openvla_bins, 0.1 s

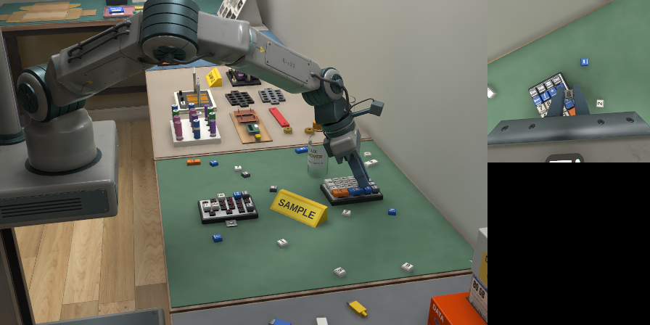R 255 36 1272, 43 84 31, -21 43 -88, 16. Base. Camera 652, -2 -90 -44

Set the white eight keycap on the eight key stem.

106 129 127 128 123 125 25 128 128 128
